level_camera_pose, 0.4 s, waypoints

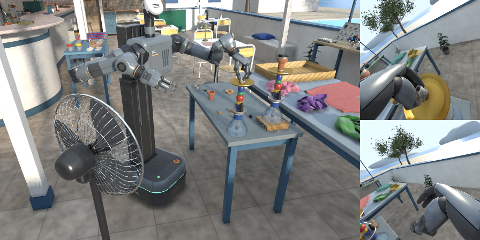R -49 382 1106, 70 58 42, 51 1 -86, 46, tips 17 15 123, 26 78 125, 6 78 124, -13 40 67. L 341 437 1382, -1 100 -9, -86 4 51, 12, tips 17 -35 122, 25 -63 125, 6 -65 124, -14 -43 56. Base. Camera 1492, -1 45 89, 100 1 0
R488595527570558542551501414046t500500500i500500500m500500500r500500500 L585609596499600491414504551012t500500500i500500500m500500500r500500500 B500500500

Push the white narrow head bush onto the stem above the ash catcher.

R488596527570558542551501414047t500499500i500501499 L585609596498600491414503551018t500503500i500497500m500496500
